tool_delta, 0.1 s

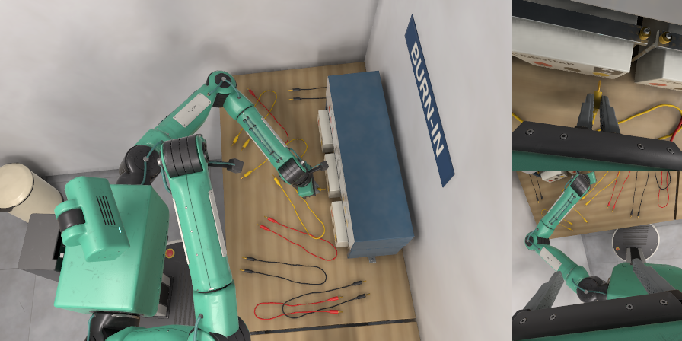R -195 961 404, -2 97 26, 6 26 -96, 110. L 101 1568 577, 41 91 2, 7 -1 -100, 11. Base. Camera 1611, -7 92 39, 100 8 0

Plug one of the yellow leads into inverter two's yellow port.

R500500500 L509500505500500500490 B500500500
